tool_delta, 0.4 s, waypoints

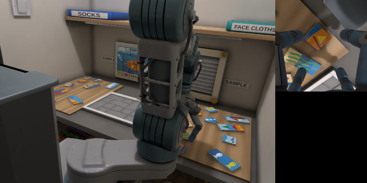R 156 392 610, -1 100 0, -88 0 47, 99, tips 0 -58 158, 60 0 158, 0 60 158, -60 0 158. Base. Camera 455, 2 37 93, 100 -6 0

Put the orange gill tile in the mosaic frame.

R512476509500499499466t500519500i482500500m500482500r518500500 B500500500
